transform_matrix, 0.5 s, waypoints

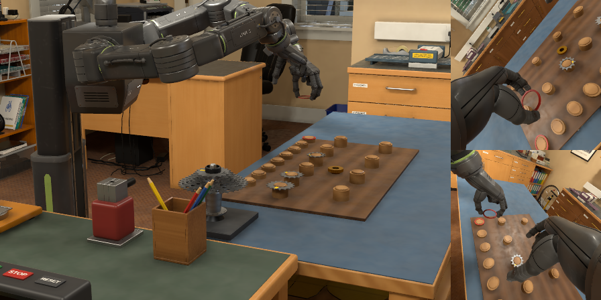R 574 -91 247, -12 27 -96, 92 39 0, 48, tips 12 -2 105, 12 80 105, 5 37 62, -8 34 55, -18 32 50. L 619 75 174, 0 0 -100, -85 53 0, 38, tips 13 -14 105, 20 -65 105, 5 -64 106, -8 -34 54, -18 -33 49. Base. Camera 589 -1981 557, -10 96 -26, 100 10 -1
right matrix: -0.370 0.922 -0.115 0.574 0.881 0.388 0.271 -0.091 0.295 -0.001 -0.956 0.247; gripper: 0.048; thumb: 0.012 -0.002 0.105; index: 0.012 0.080 0.105; middle: 0.005 0.037 0.062; ring: -0.008 0.034 0.055; little: -0.018 0.032 0.050
left matrix: -0.527 -0.850 0.001 0.619 -0.850 0.527 -0.002 0.075 0.001 -0.002 -1.000 0.174; gripper: 0.038; thumb: 0.013 -0.014 0.105; index: 0.020 -0.065 0.105; middle: 0.005 -0.064 0.106; ring: -0.008 -0.034 0.054; little: -0.018 -0.033 0.049
base: 0.000 0.000 0.000

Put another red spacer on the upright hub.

right matrix: -0.371 0.922 -0.115 0.573 0.881 0.388 0.272 -0.091 0.295 0.000 -0.955 0.247; little: -0.017 0.033 0.049
left matrix: -0.527 -0.850 0.001 0.618 -0.850 0.527 -0.002 0.075 0.001 -0.002 -1.000 0.174; gripper: 0.035; thumb: 0.013 -0.015 0.105; index: 0.020 -0.064 0.105; middle: 0.005 -0.064 0.105; little: -0.017 -0.033 0.049
base: 0.015 0.001 -0.215
